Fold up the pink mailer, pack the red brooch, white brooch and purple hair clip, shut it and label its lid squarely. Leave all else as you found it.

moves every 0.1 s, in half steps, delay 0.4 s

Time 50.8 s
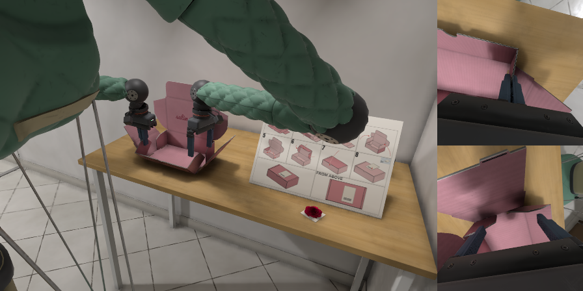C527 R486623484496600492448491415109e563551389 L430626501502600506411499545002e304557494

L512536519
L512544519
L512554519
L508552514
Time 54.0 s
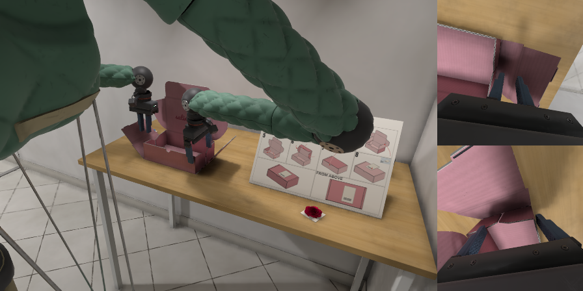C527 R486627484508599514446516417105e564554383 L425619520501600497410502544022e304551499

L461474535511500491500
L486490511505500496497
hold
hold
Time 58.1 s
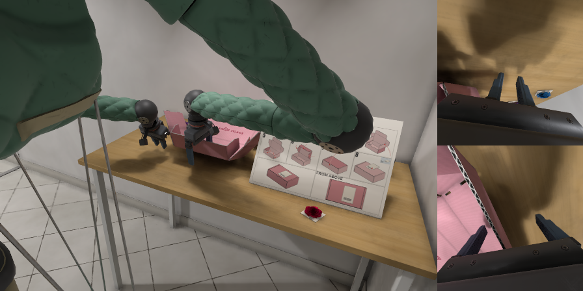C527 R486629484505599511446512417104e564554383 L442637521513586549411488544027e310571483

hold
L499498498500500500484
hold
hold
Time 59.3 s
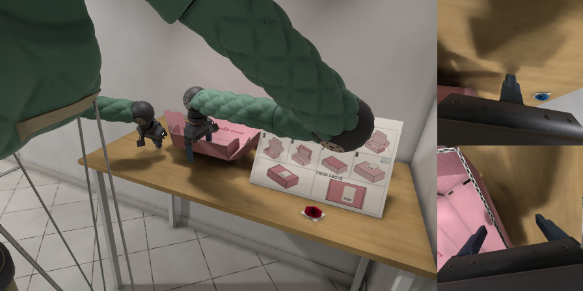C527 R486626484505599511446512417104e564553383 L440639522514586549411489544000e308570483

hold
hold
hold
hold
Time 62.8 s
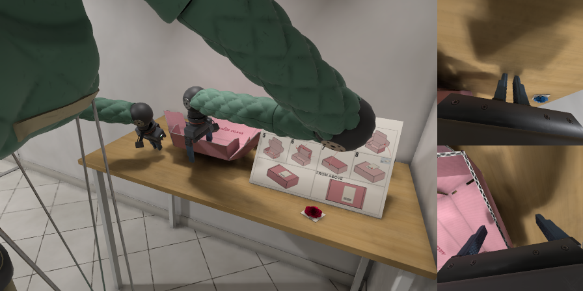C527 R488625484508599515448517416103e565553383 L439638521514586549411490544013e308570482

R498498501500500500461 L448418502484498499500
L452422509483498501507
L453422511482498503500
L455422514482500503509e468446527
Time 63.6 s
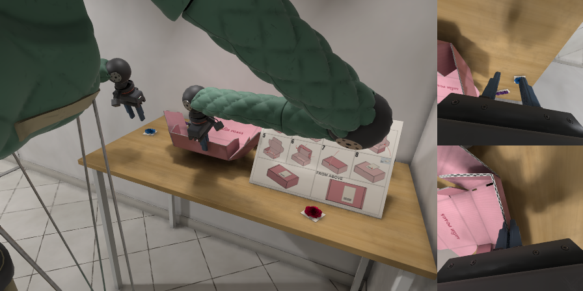C527 R491621484514595528457531415003e569549378 L419604521514594532410499543049e287553488

hold
hold
R482516493511500494500
R460532488521500491500
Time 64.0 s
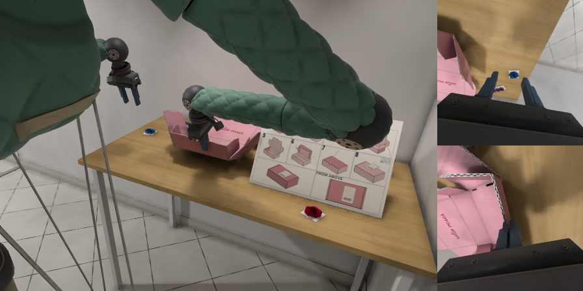C527 R491621484514595528457531415003e569549378 L414593527511597522410500543050e284543494

R441540482524498489500
R432538484524498489500e459548506
R427538488524498489500
R424538490521498489500
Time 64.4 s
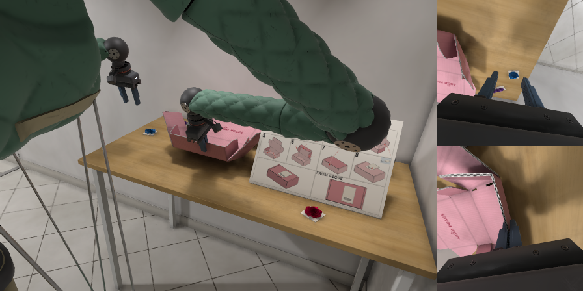C527 R489623483516593532458536417003e568550377 L414593527511597522410500543050e284543494

R425528494515498493500
R426516496508498497500
R433506498
R438502498498498501500
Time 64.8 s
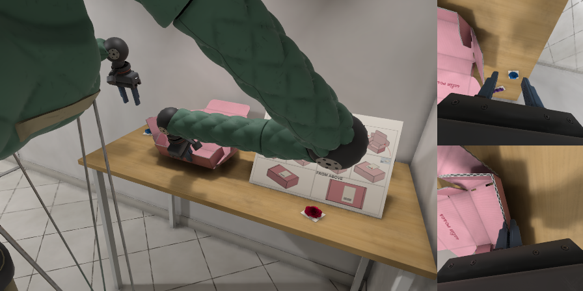C527 R475631481524585548462553424003e560560377 L414593527511597522410500543050e284543494

R450500501497498502500e470514533
R459500499495498504500
R477500500
R490500497
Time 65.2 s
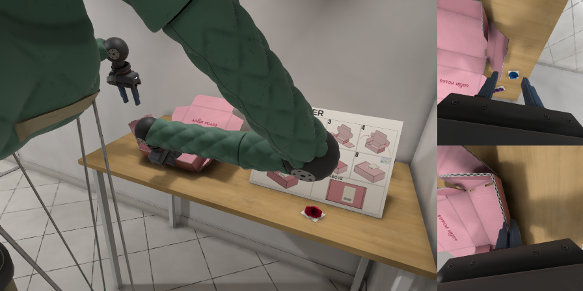C527 R460635480526581552464558427003e550570380 L414593527511597522410500543050e284543494

hold
hold
R500500497500500500500 L525518513497500502497
R500502497 L549540525494500502493
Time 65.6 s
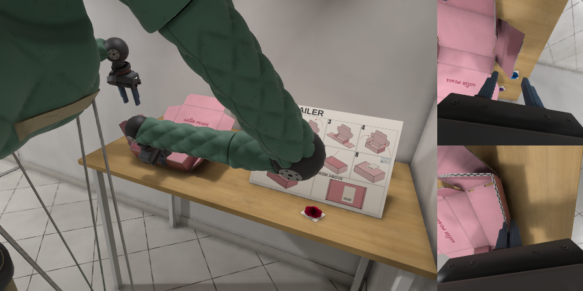C527 R453635481524583551464556425003e545572384 L414593527511597522410500543050e284543494

R502504499 L565554528492500503500
L564556527492500503496
R502504499 L563556522494500505500
L559560521494500505497
L553562517492500503500e573528510
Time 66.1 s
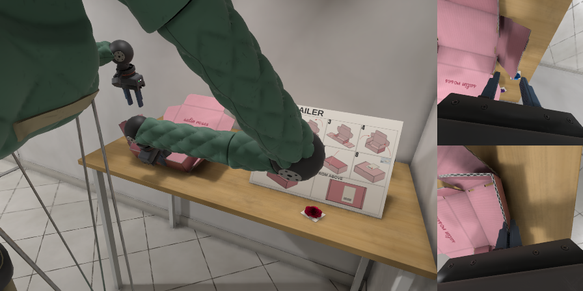C527 R453635480524583551464556426003e544573384 L419597530510598520410500543043e290547495

L545568516492500503494
L526568508
L510564500
L505540496
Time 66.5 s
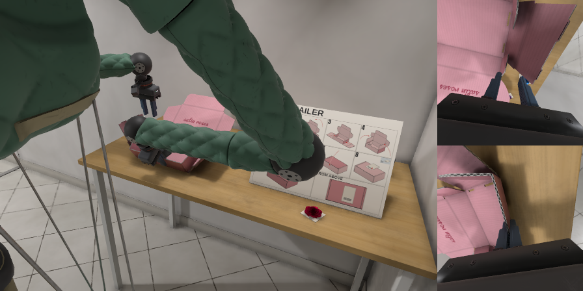C527 R453635480524582551464557426003e544573384 L431609535507599514410500543036e305554498

L508512494500500500484
L510496493
L508496494500500500486
L506498495
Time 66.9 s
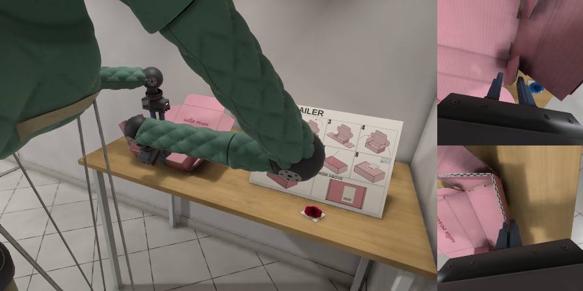C527 R453635480524582551464557426003e544573385 L438624538505599510410500543030e314559497

hold
hold
L502498496503500498500
L499498488514500492500
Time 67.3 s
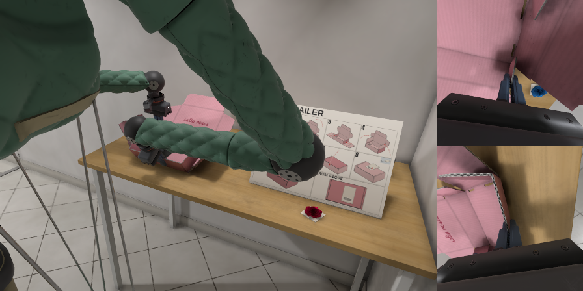C527 R453635480524582551464557426003e544573384 L439626537505599510410500543003e316560496

L494498482527500486500
L491500479532500483500
L490500477532500483500e459508473
L490502477531500484500e462508474
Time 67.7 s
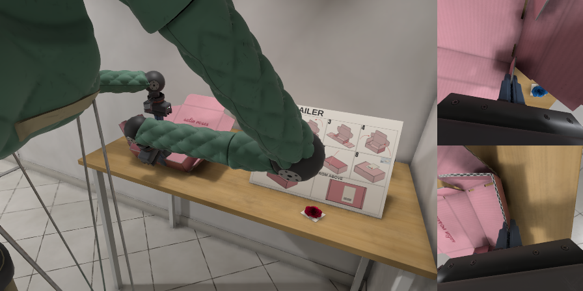C527 R453635480524582551464557426003e544573384 L439626537505599511410500543002e316561496

L490504477532500483500
L491506479532502483500
L491508479529502485500
L490512477518500491500
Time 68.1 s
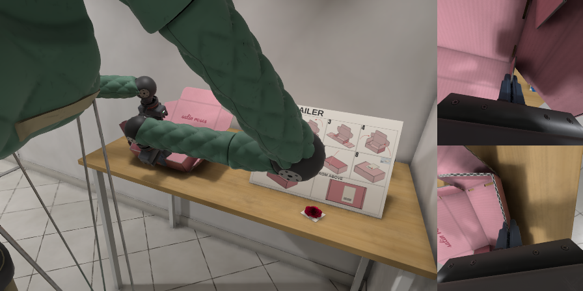C527 R453635481524582551464557426003e544573384 L438626533515593532410500543002e307562491

L490518477
L491526475
R502504499497500500517 L491530475
L491532479
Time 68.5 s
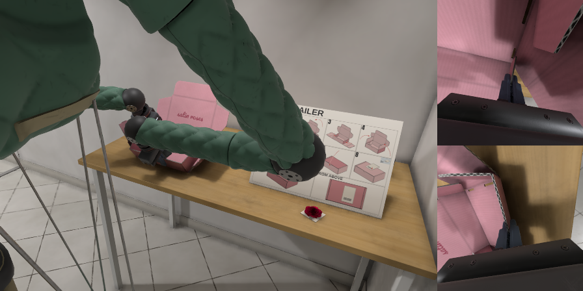C527 R453635480524582551464557426003e544573384 L436627530526580553410500543002e299565483

L493532480e502502499
Le505500504
R501490494500500500504 L499514496
R491458475
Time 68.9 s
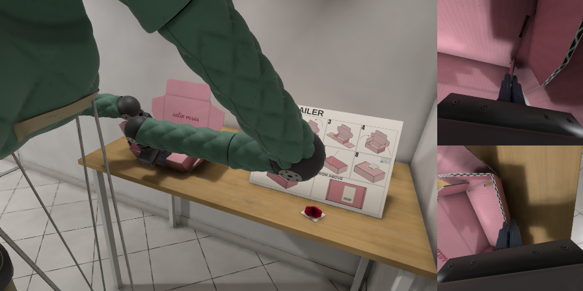C527 R453635480524582551464557426003e544573384 L434630526527577557409500543003e296567479

R486426458498500501500
R505430471486502508500
R534454499473506514525
R555470519466506518500
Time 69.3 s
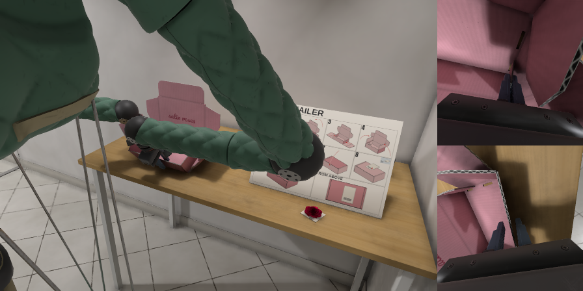C527 R453635480524583550464556425024e544573385 L433632524527578557410500543002e296568478

R559480521465506520529e536462518
R559480521465506520500e532462518
R556480520465506520528
R559480521465506520500
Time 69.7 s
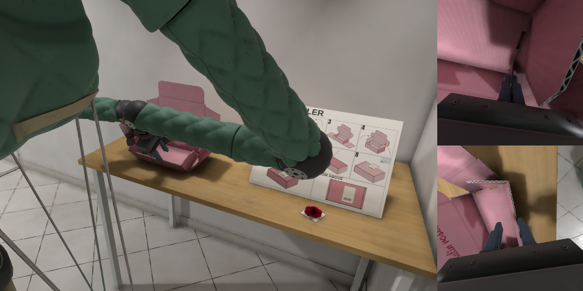C527 R454623476521588542461547421044e548570384 L433633524527578557410500543002e296568478

R557482522465506520516
R558486523465506520500
R551492521468506517500
R534496512480504510500
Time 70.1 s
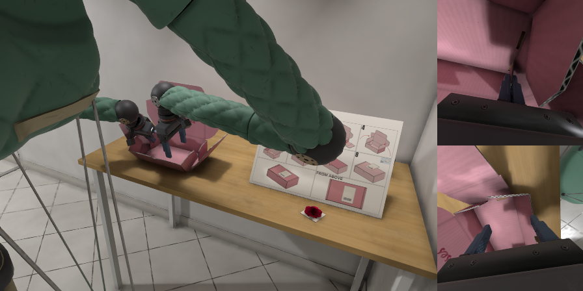C527 R466619481509598518453520414094e554562387 L433633524527578557410500543002e295567478

R512496503492502503500
R500498497
hold
hold
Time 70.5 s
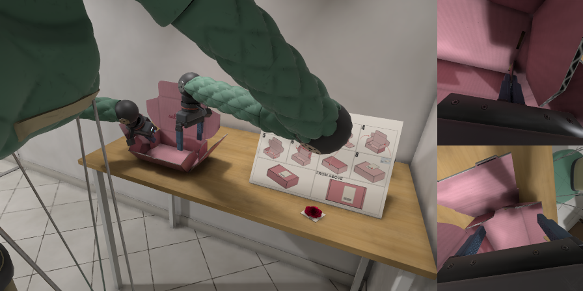C527 R478617485496600492448492415110e557558390 L433633524527578557410500543002e295567478

hold
R499500498
R499502498
hold
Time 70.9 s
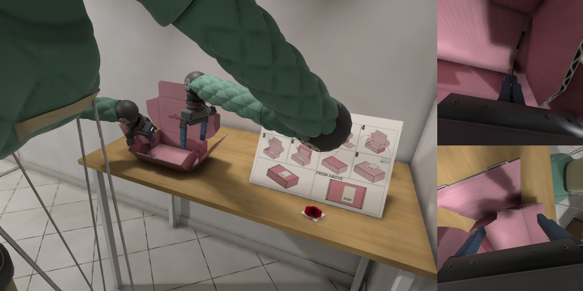C527 R479617486495599489448488416110e557557391 L433633524527578557410500543002e295567478

hold
hold
R499508496
R498520494
R498532497
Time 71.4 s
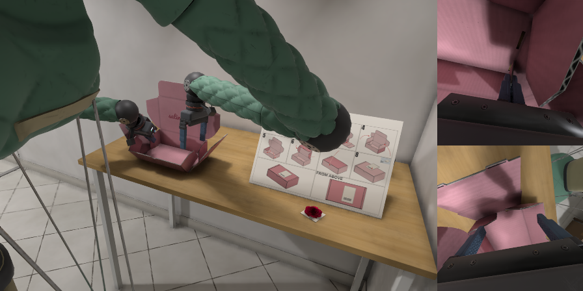C527 R479618486495599489448488416110e557557391 L433633524527578557410500543002e295567478

R499534498
R500524497
hold
R500512497
hold
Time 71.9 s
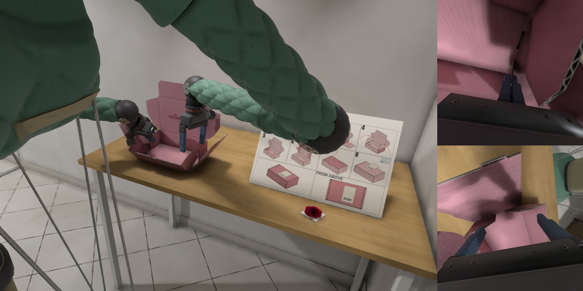C527 R479622486495599489448488416110e556559390 L433633524527578557410500543002e295567478

L500510497
L500504497
L500498497498502501518
R502510496495500504500
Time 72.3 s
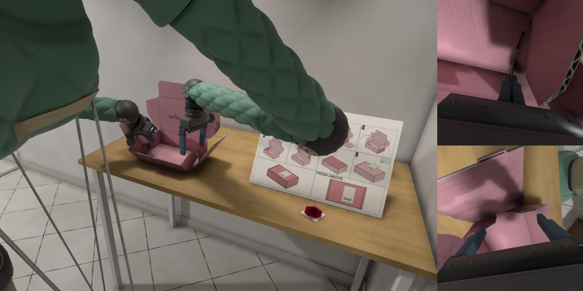C527 R479623486496600491447490416109e556559390 L433633524527578557410500543002e296567478

hold
R501510494 L500496497498500501500
hold
hold
L499492498500500500510
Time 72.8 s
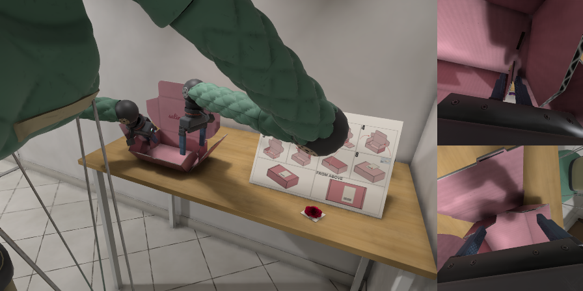C527 R479623486496600491447491416108e556559390 L433633523527578556410500543020e295567478

L498460494
L493428488498500501500
L490424480486500508500e496472531
L485442474473500514503e505470539
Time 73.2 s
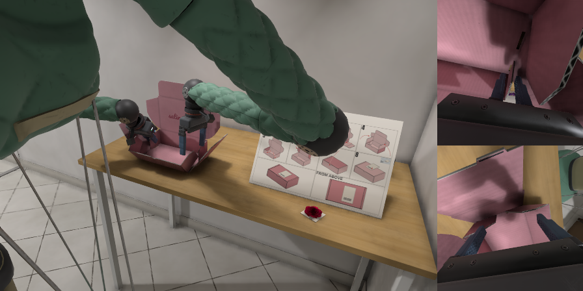C527 R479623486496600492447491416109e556559390 L434632523527579556410500543029e296567478

L482456466465500517500e508474537
L476466458463500518500e506478528
L469480450463500518500
L466496446463502518503
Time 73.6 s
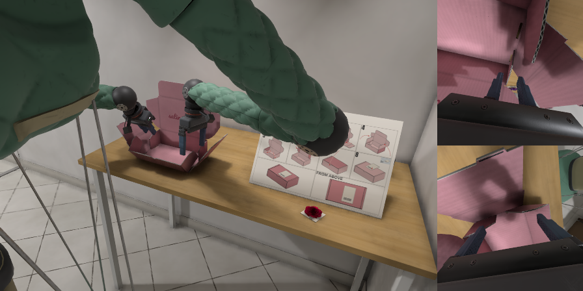C527 R479623486496600492447491416109e556559390 L432620521524583550410500543033e294564481

L468514449463502518500
L474530457466500518495
L485550471477500513500
L495558486
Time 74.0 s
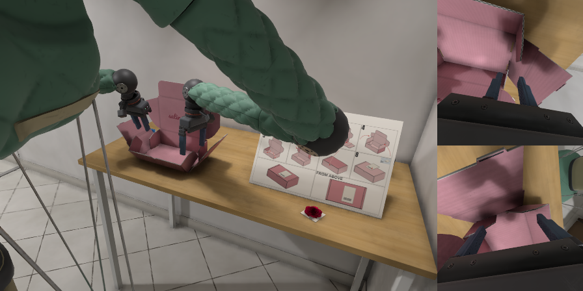C527 R479623486496600491447491416109e556559390 L426615512514595527410500543036e293559486

L499540496
hold
hold
hold
